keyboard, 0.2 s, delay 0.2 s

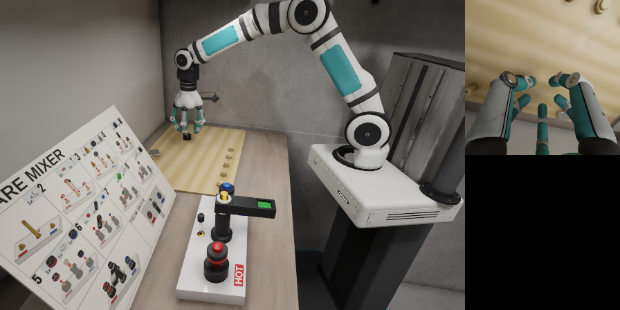R -138 419 953, 0 100 -1, -71 0 -71, 45, tips 0 -31 147, 29 -9 147, 18 25 146, -18 25 147, -29 -10 147. Base. Camera 501, 3 48 88, 100 -7 0

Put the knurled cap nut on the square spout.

> a4 f10 w13 q2 x1
